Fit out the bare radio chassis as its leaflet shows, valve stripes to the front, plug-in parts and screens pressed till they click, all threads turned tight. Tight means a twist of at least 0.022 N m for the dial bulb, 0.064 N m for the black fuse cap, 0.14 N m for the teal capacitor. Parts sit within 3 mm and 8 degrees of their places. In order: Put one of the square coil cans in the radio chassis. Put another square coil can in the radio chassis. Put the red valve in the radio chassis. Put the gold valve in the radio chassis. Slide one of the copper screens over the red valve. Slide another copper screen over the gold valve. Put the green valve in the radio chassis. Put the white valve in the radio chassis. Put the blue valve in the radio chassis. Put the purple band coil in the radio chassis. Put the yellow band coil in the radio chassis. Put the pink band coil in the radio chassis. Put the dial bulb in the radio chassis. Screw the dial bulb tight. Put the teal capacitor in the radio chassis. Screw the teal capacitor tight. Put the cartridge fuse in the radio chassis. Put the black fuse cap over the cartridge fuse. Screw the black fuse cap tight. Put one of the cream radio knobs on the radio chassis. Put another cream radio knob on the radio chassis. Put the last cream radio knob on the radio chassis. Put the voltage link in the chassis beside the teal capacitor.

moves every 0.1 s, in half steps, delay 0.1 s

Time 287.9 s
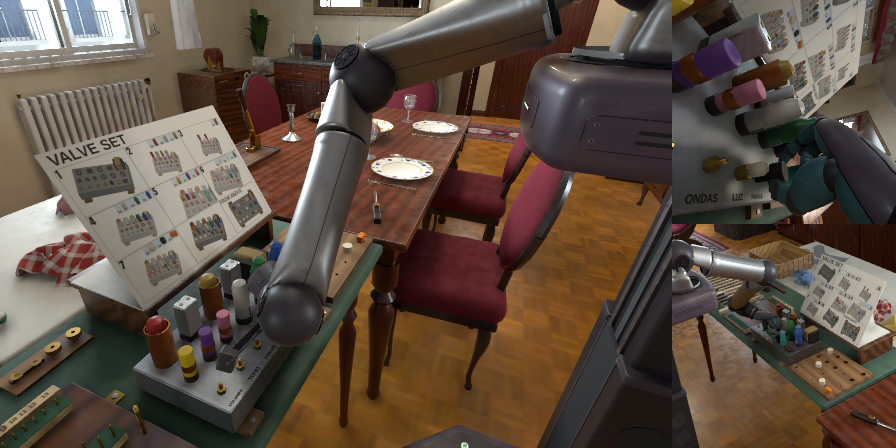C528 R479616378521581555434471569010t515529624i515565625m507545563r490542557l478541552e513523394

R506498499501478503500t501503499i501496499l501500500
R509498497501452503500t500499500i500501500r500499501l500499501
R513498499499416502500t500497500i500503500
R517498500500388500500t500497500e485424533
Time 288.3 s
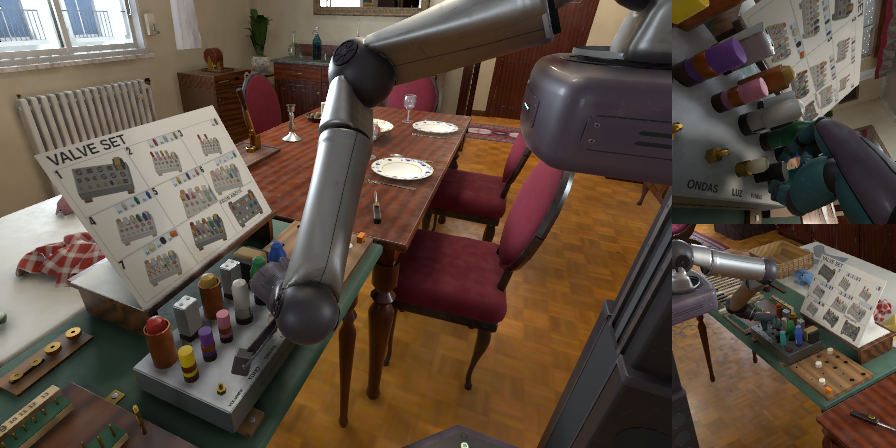C528 R480616378511581557424470558013t515528624i515567625m507545563r490542557l478541552e512521395

R521498505500370500500e483410532
R523500508500362500500e483408525
R519500511498360499500t500499500m500499502r500500502l501500501e482410512
R517500511499362497500e483420503
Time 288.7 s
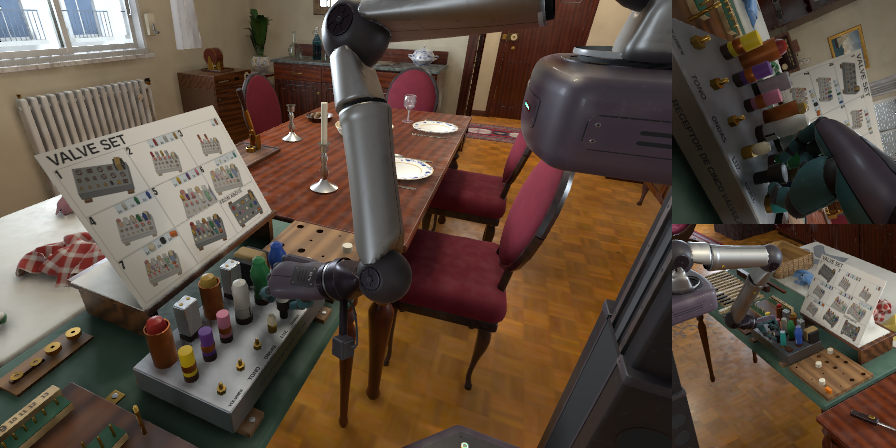C528 R480616378470581551405469493016t515525624i515569625m507544563r490541557l478541552e509508400

R512500511499380497500m500500502r500500501
R510500510499406497500
R506498506499440497500
Ri500501500m500499504r500500502l500498502
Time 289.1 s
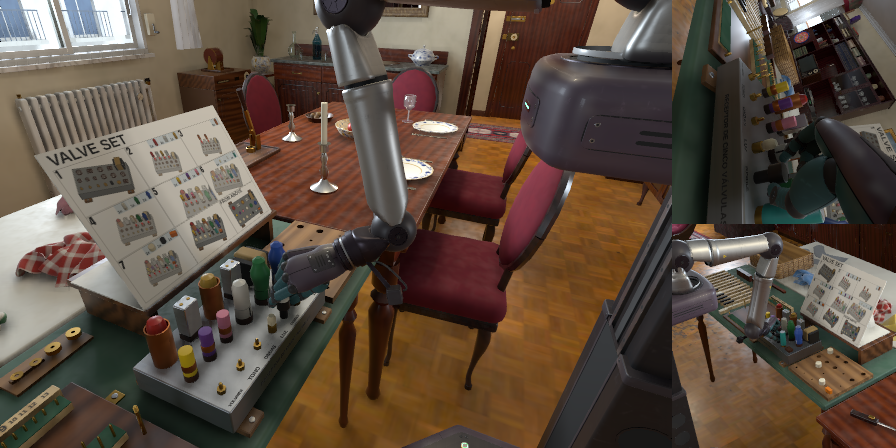C528 R481616379446581523428470437017t515525624i515569625m507544566r490541559l478541553e507497399

Rt500499500m499500506r500500504l500498503
Rm499500506l500499502
Rm500500502r500501503l501500502
R502500501t500499501m500500502r500500502
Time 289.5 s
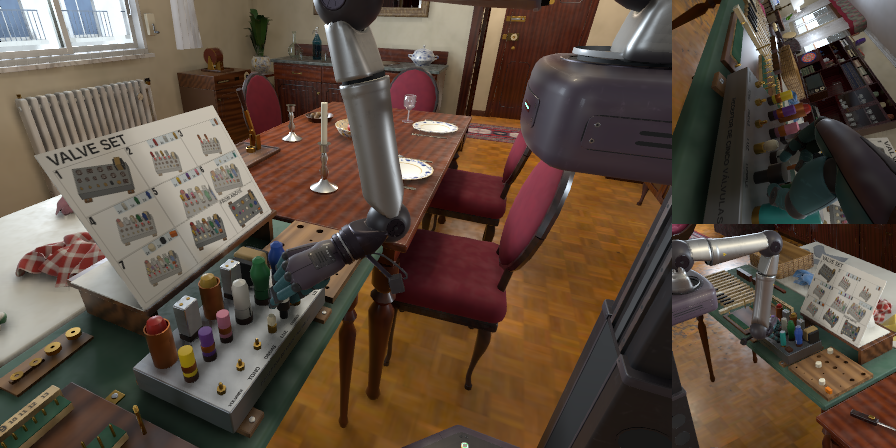C528 R481616379445582518434471431018t515524624i515570625m506543572r490541562l478539556e506495399

Rt500503501i500496500m500500503r500499503l500500504
R502500501500502500500t500504500r500499503l500500503
R503498499500504500500t500505500i500495500
R503498499500506500500t500505500i500495500
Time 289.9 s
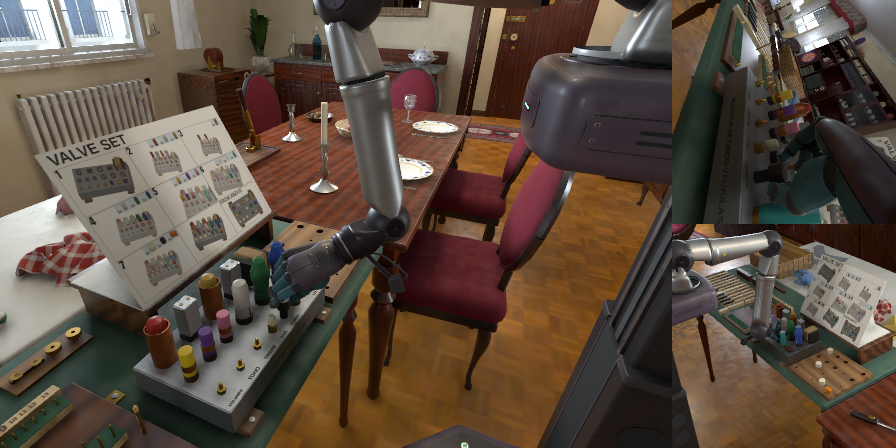C528 R481616379445582518433471432014t515526624i515567625m506543574r490540566l479539559e506495399

R502498497499518502500t500499500i500495500
R502500497499536502500t500504499i500496499m500500499
R502500494501566503500t501510497i501492497m500500497r500500497l500500498
R498500492502598501500t502516496i502488496l501500497
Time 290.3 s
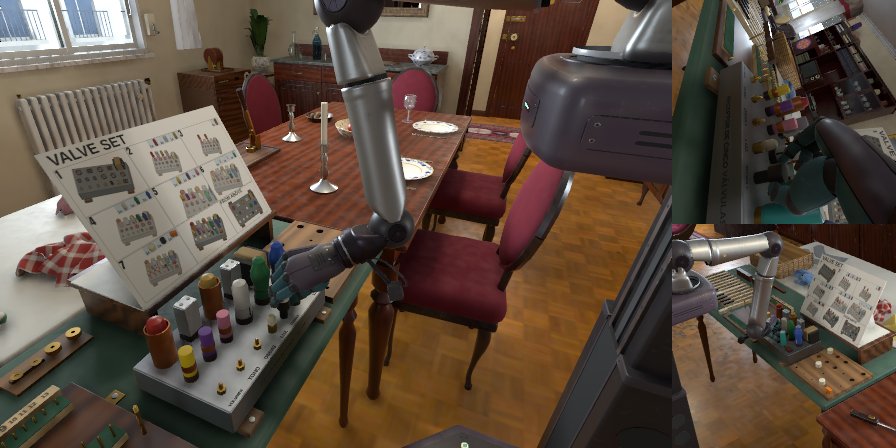C528 R480616379447581525425470441012t514527625i515564626m506543574r490540566l479539559e507496400

R497500491500620500500i502488496m500500497r500500497
R494498491501632498500t503515496i502487496m500500497r500500497l501501497
R491498492501638498500m500500497r500500497e521590487
R489498495501640498500m500500497r500500497l500500498e521598476
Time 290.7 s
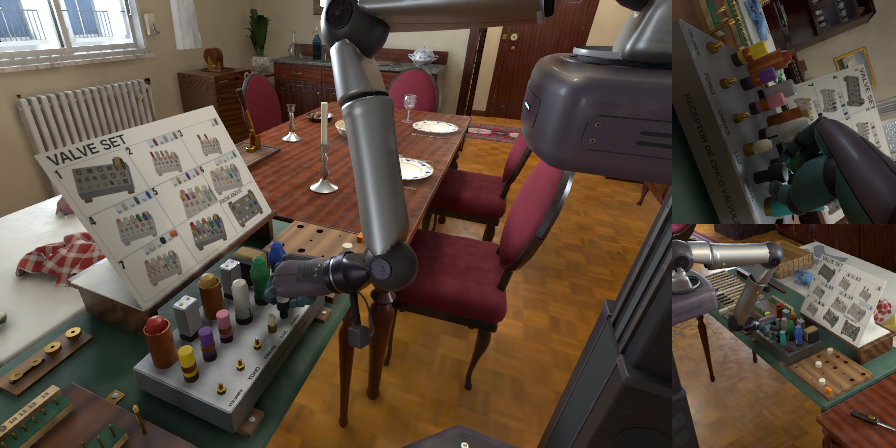C528 R480616378473581552405469499010t514528624i516564625m506544570r490540562l479540555e509505400

R489498498501628498500m500500497r500500497l500500498e520592470
R491498499501606498500
R494498501501574498500m500500497r500501497l500501498
R497498501500542500500
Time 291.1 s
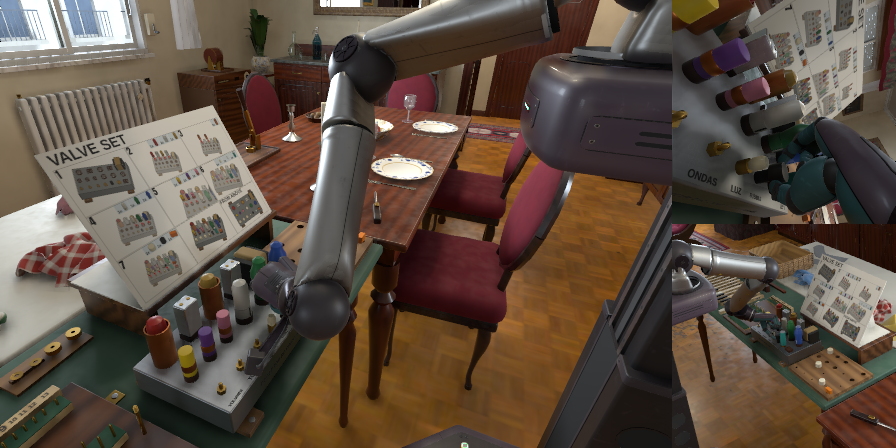C528 R479616378513581557426470560010t514529624i516564625m507544566r490540559l479540553e512520396

hold
Rm500501498r499501499l500501499
hold
hold
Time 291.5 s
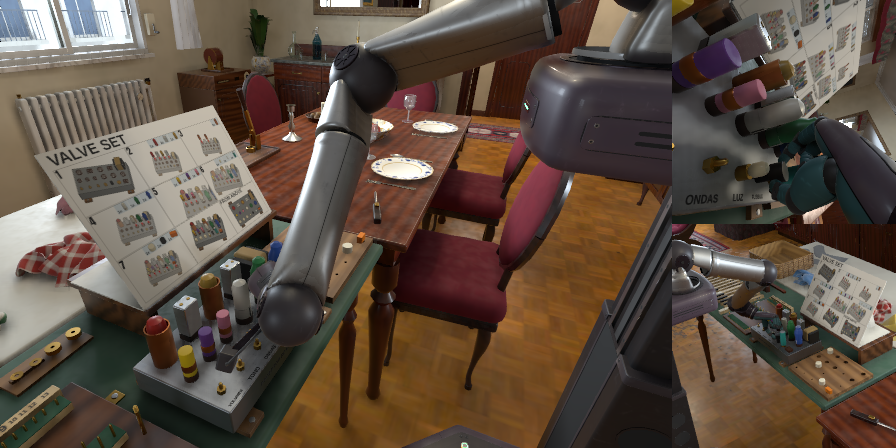C528 R479616378521581555434471569010t514529624i516564625m507545563r490542557l478542551e513523394

R506498499502478501500t502507498i501493498
R509498497502452501500t500499500i500499500m500499501
R514498497501414503500t500498500i500502500r501500500e491446530
R517498500499386502500t499496500i500503500e488426535
R522498503500368500500t500497500e483410532
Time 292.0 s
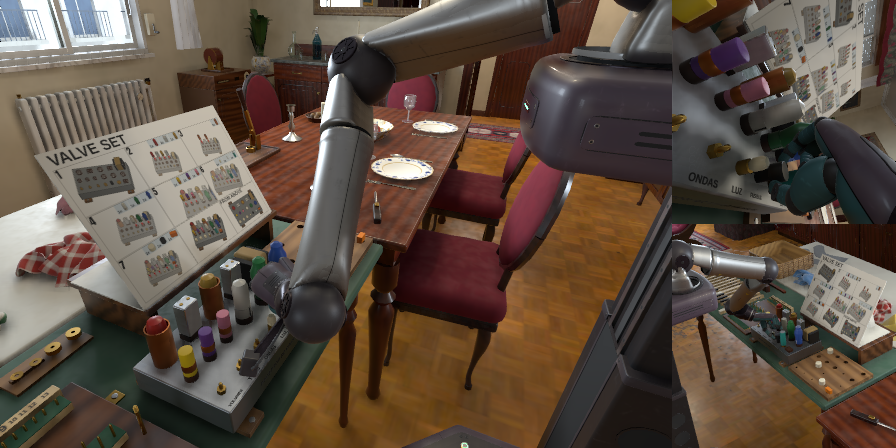C528 R480616378508581558421470553013t514528624i515567626m507544564r490542556l478542551e512519396

R522500507500362500500e482406524
R519500511498360499500t500499500m500500503r499499502l500499502e481410511
R515500513499364497500i500501500m500500506r500497503l500498503e482418502
R514500512499382497500t501499500m500500506r500499506l501497503e485436497
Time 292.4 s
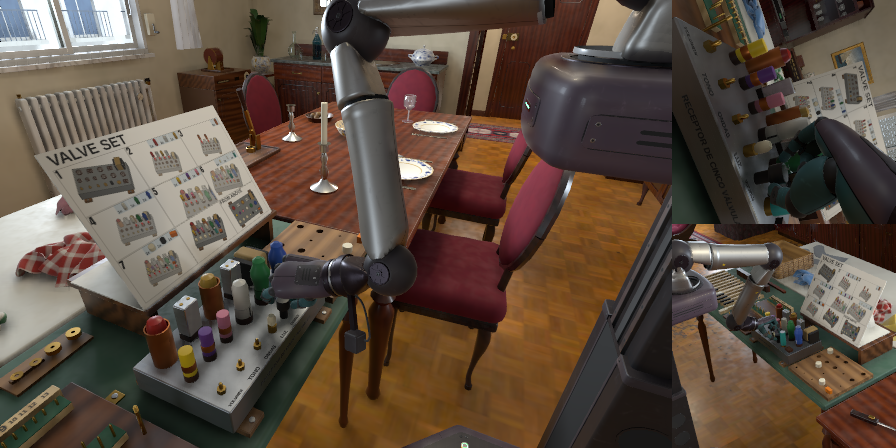C528 R480616378465581548406469483016t514525624i516569625m507544565r490541557l478541552e509505400

R509498508499406497500m500500505r500500504l501498503
R506498506499440497500m500499503r500500503l501499503
Rm500500502r500500502l500501504
Rm500500502r500500502l500501503
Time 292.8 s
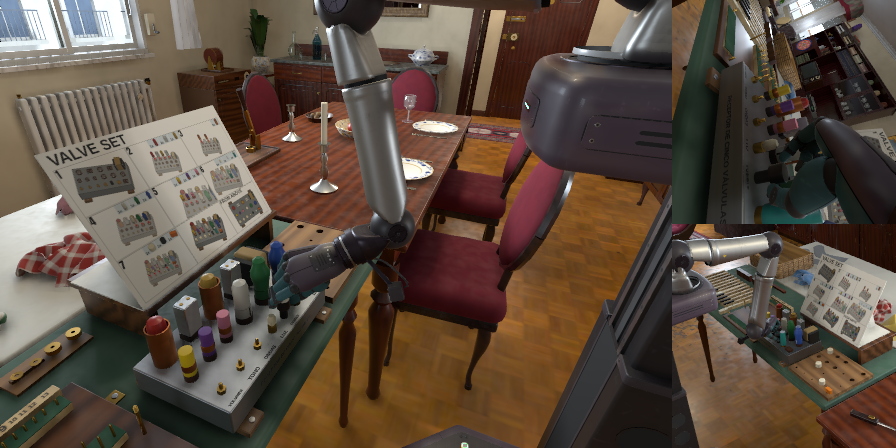C528 R481616379445581521430470435017t515524624i516570625m507543572r490540563l479538556e507496399

Rr500500502l500500502
Rr500500502l500500501
hold
Rt500504500i500495500
R500500500499502502500
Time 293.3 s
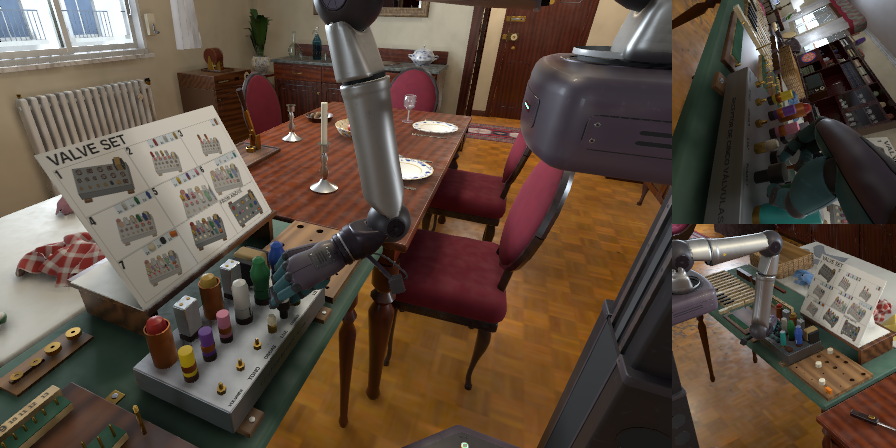C528 R481616379445581518433471431017t515524624i516570625m507543574r491540566l479539559e506495399

R500500500500504500500t500504500i500495500
R503500499500506500500t500499500i500495500
R503498499500516500500t500502500i500497499
R502500497500536500500t501508499i501493498m500501499r500501499l500500499
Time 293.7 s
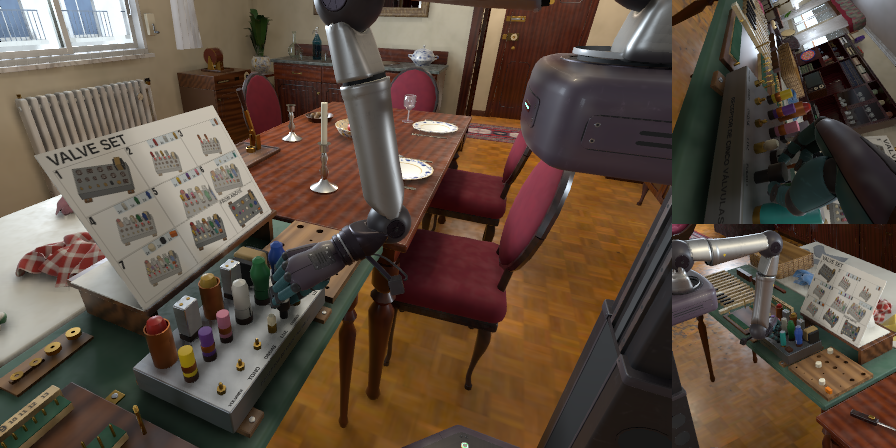C528 R481616379445581519432470433013t515526624i516565626m507543574r490540566l479539559e506496399

R502500494499566502500t501513497i501489496m500500497r500500497l501500497
R498500492501598503500t501507498i501493498
R497500491502620501500t502508498i501492498m500500497r500500497l501501497
R494498491501632498500t502510498i501491498m500500497r500500497e519582496
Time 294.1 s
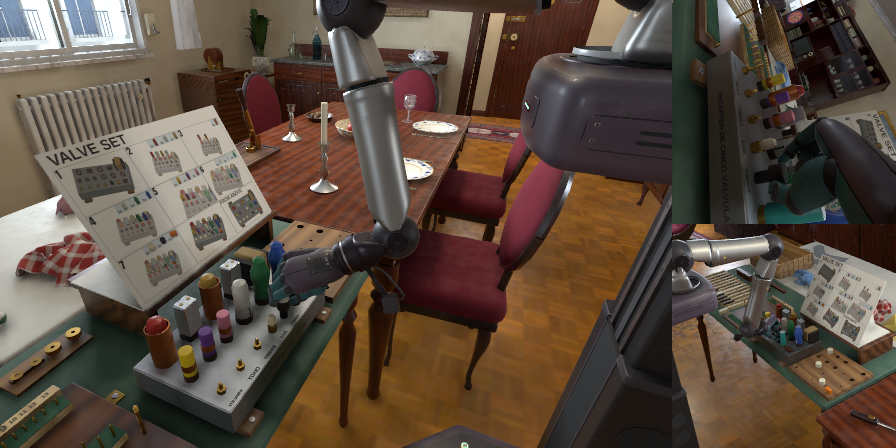C528 R480616378453581534415469457011t514528624i515564625m507543571r491540563l479539557e508499400

R493498493501638498500t502512497i501490497m500500497l500500498e522594489
R489498495501640498500t502513496i501488496m500500497r499500497l500500498e523598477
R489500498501628498500m500500497l500500498e518590466
R491498499501606498500i502488496m500500497r500501497l500501498e513572463
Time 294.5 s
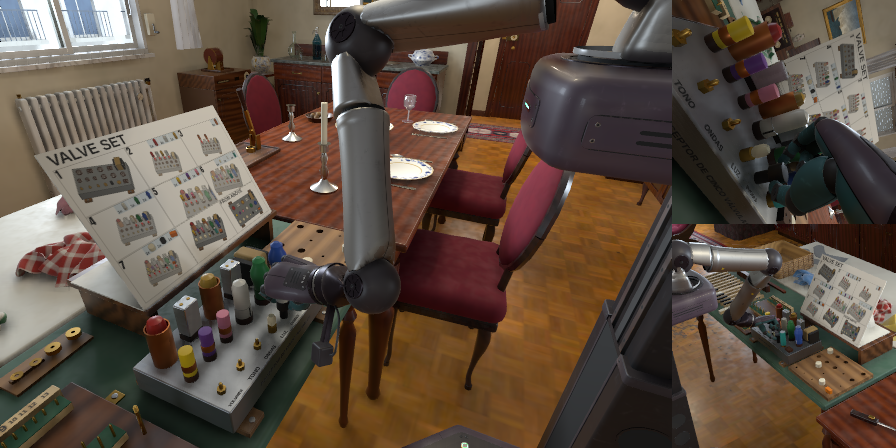C528 R480616378484581556406469518011t514528624i516564625m507543568r491540561l479540555e511513399

R494498501500576500500m500500497r500501498l500501498
R499498502500542500500t503512497i502487496m500501498
R500498500r500501499l500501499
hold
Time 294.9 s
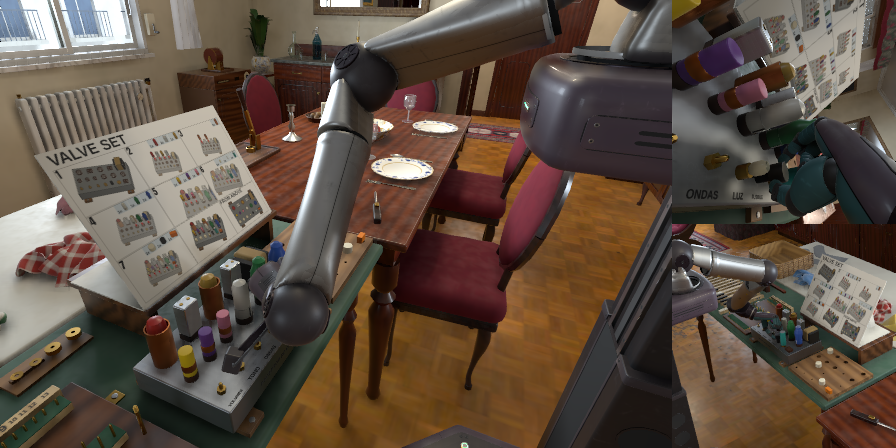C528 R479616378519581555433470568010t515529623i516564625m507544564r490541557l478541552e513523395

hold
Rm500501499r499501499
R503498499502496501500t501509498i501490497
R506498499502478501500t500503499i500496499m500499500r500501500
R509498497501452503500t500499500i500501500m500499501r501499501
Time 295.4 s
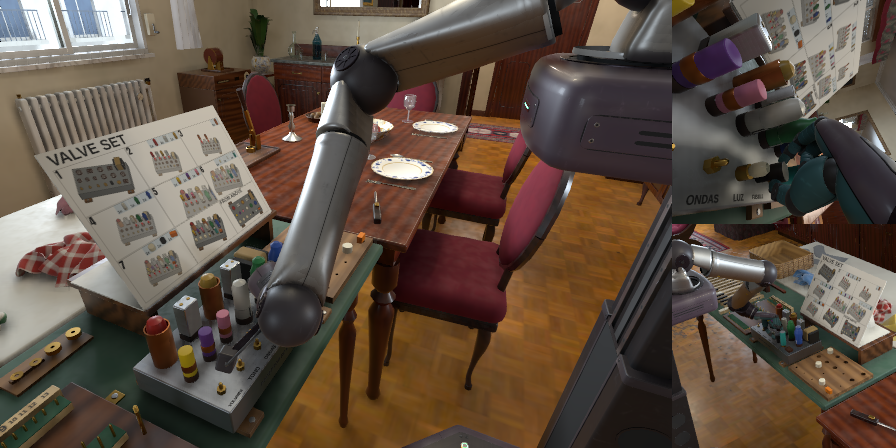C528 R479616378521581555434471569011t515529624i515565625m507545563r490542556l478542551e513523394

R514498497499416502500t500496500i500502500
R519498501499388502500i501502500e485424536
R521498505500370500500t500498500e484410535
R522500507500362500500i500502500m500500502r500500501l500499501e483408525
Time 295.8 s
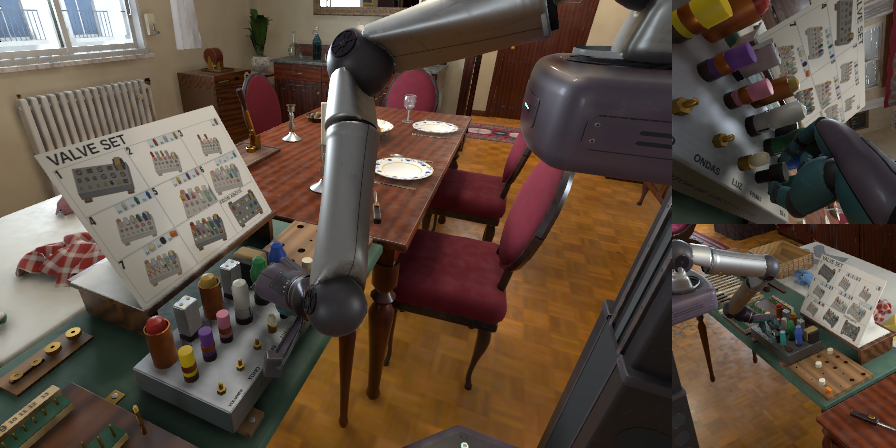C528 R480616378497581558413469538015t515526624i515568625m507544564r491541557l478542551e511516398

R518498510500360500500t500499501m500499506r500499504l500500503e481406514
R517500511499362497500m499499507l500499504e483420503
R512500511499380497500m499500506r500498503
R508500510499406497500t500499500m500500502r499500502
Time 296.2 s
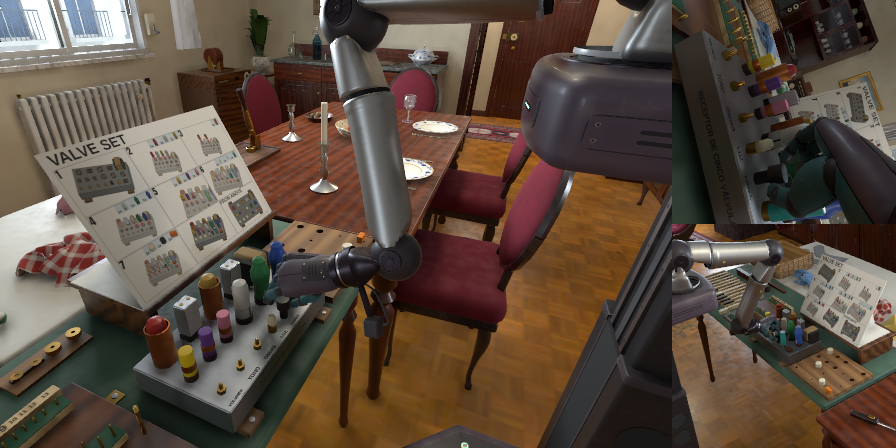C528 R480616378456581540411469466017t515525624i515570625m507543569r491540560l478541554e508501401

R504498508499440497500m500500502r499500502l501498503
R502498504m500500502r500500502
Rm500500502r500500502l501499503
Rm500501502r500500502
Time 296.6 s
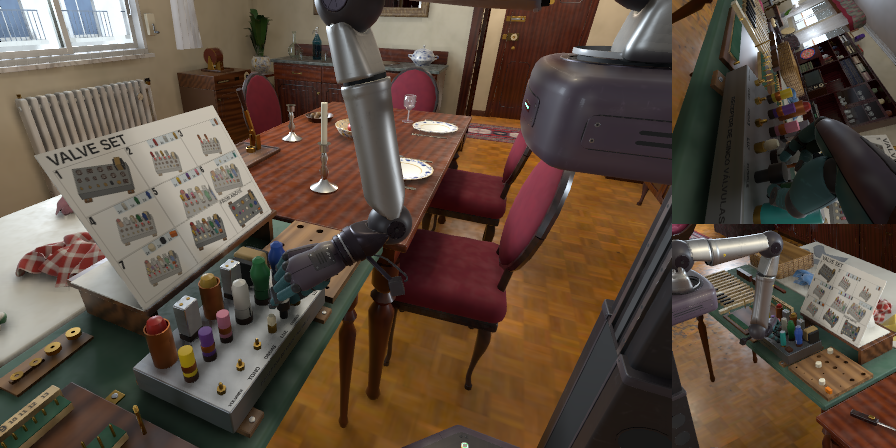C528 R481616379445581520432471433018t515524624i515570625m506543572r490540563l479539557e507496400

hold
Rr500501501l500500501
Rt500505500i500495500r500501501
R501498498499502502500
R503500499499504502500i500495500
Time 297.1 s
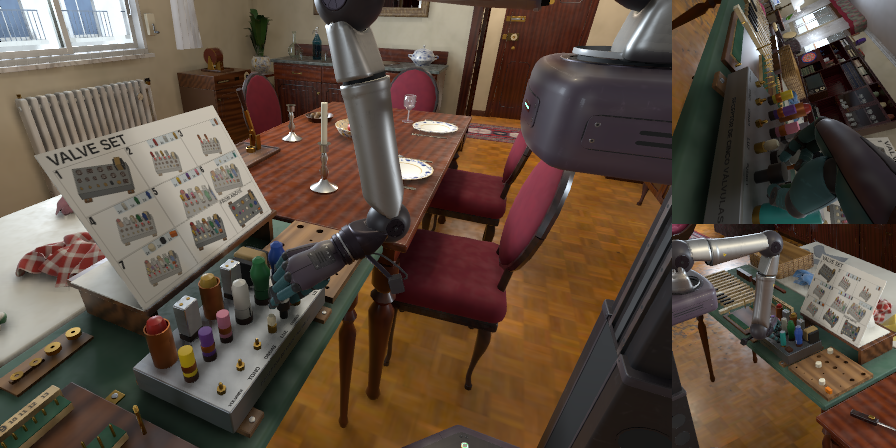C528 R481616379445582518434471431017t515525624i515569625m506544574r490540566l479539560e507495399

R503500499500506500500t500499500i500495500
R503500499500518500500t501501500i500498500
R502500497500536500500t501507498i501494498m500500499r500500499l500500499
R502500494499566502500t502513497i502489496m500500497r500500497l500500497
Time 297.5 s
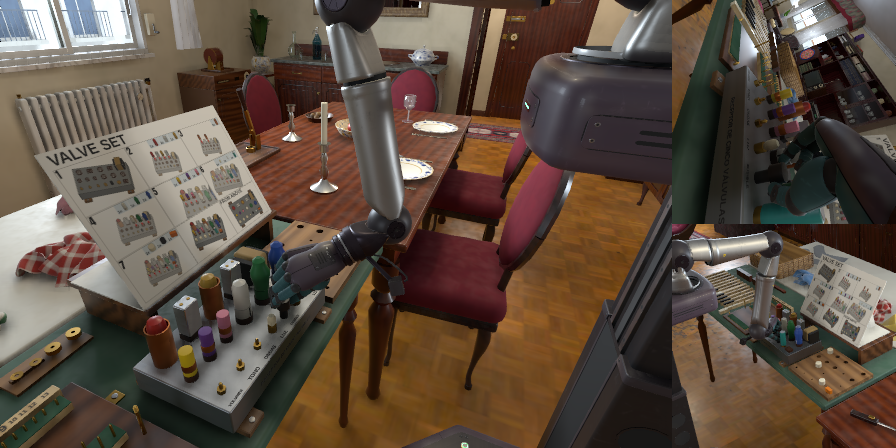C528 R481616379445581519432470433013t514526624i515565626m506544574r490540566l479539560e507496400

R498500492502596501500t502515496i502486495l501500497
R498498489500620500500m500500497r500500497
R495498489501634498500m500500497r500500497l501501497e518582495
R491498492501638498500m500500497e521592487
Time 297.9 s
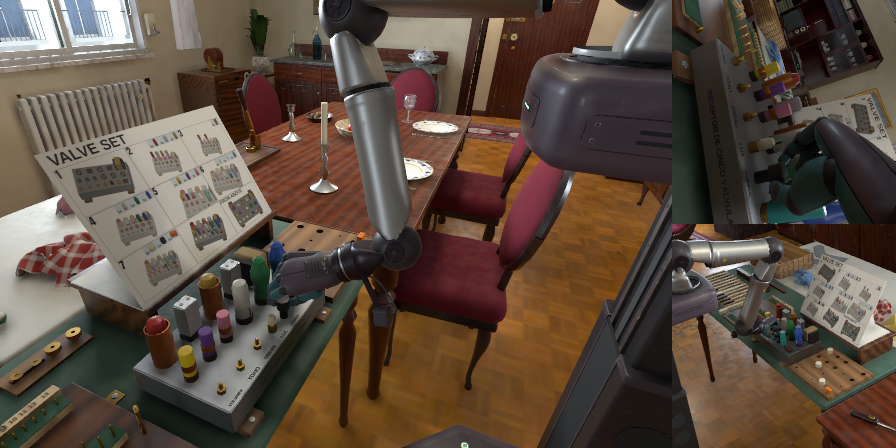C528 R480616378459581542409469472011t514528624i516564625m506544571r490540563l479539557e509502401

R489498495501640498500m500500497r500500497l500500498e522600474
R489498498501628498500m500500497r500500497l500500498e518590466
R491498499501608498500e510568461
R494498501501576498500t504514496m500500497r500501498l500501498e500540464
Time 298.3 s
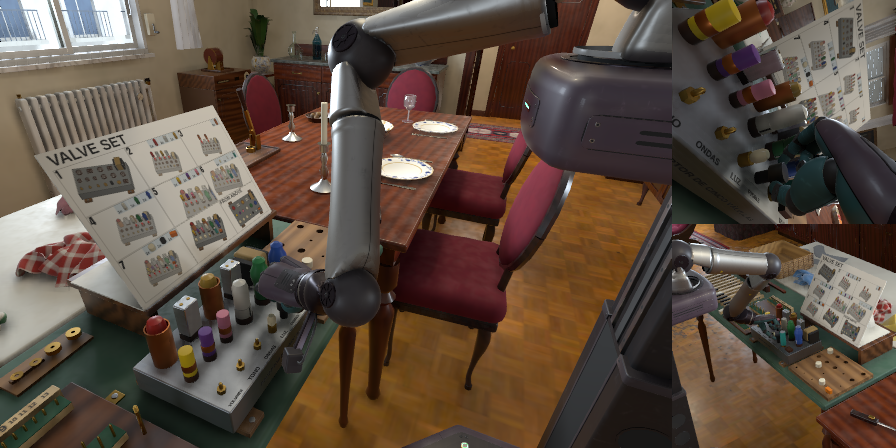C528 R479616378501581558415470543011t514528624i516563625m507544567r490540559l479539554e512517398

R498498499500542500500
hold
Rm500501498r499501499l500501499
hold
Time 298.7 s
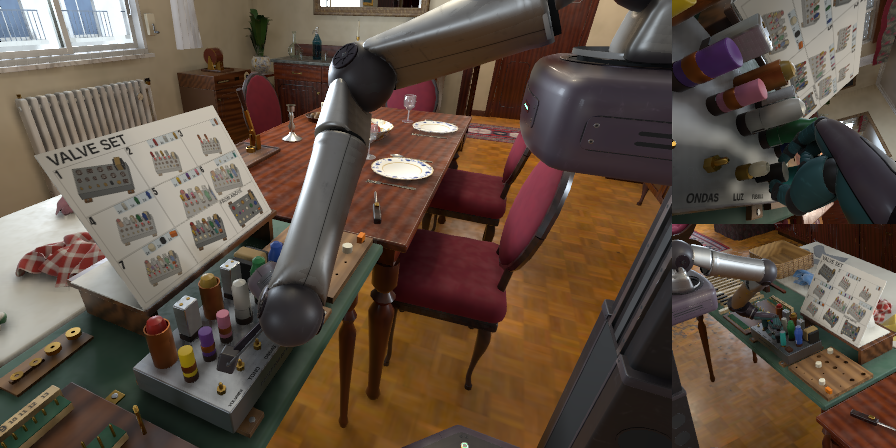C528 R479616378521581555434471569010t515529624i515565625m507544564r491541557l479540552e512522394

hold
R504498498502478501500t501506499i501493499
R509498497501452503500t500499500i500499500m500499501
R514498497501414503500t500498500i500502500r501500500
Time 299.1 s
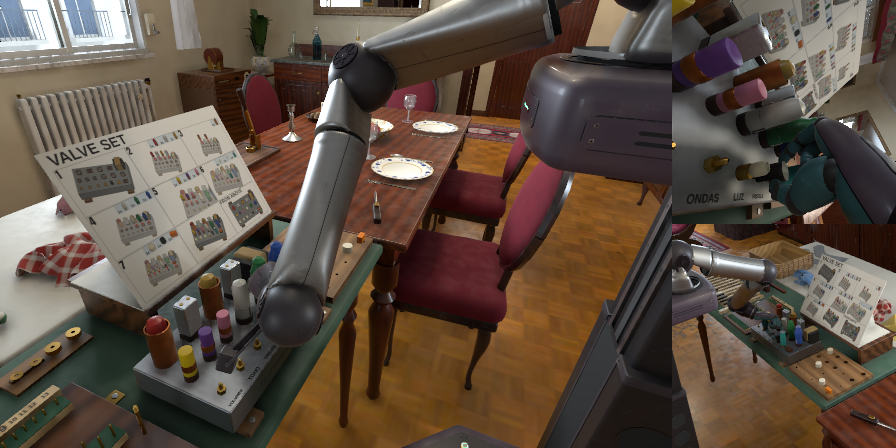C528 R479616378520581555433471568011t515529624i515565625m507545563r490542557l478541551e512522394

R519498501499386502500t500497500i500502500e484424530
R521498505500368500500e483412529
R522498507501362498500i500501500e483410522
R519500511501360498500t500499500
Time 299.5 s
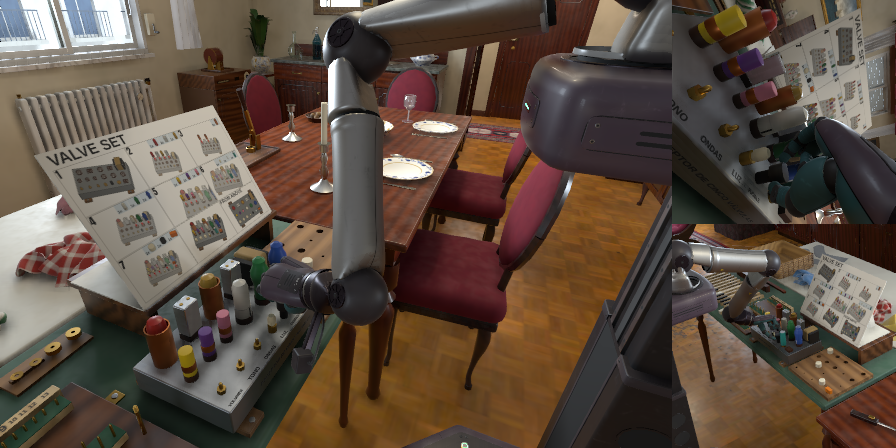C528 R480616378486581557407469521015t515526624i515568626m507544564r491542557l478541551e510511398

R517500511499364497500t500499500m500500502r499499502l500499501
R511500512499382497500
R508498510499406497500l500500502
R504498508498440499500t500499500i500501500m500500503r500500502l501499502
